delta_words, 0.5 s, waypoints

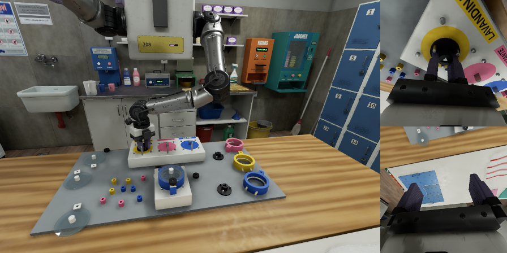R -178 -73 369, 0 100 0, 98 0 19, 94. L -200 421 688, 0 100 0, 76 0 65, 21. Base. Camera 504, 1 42 91, 100 -2 0

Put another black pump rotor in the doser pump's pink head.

R right 0 L up 16 tipaway 0 open 15 B500500500
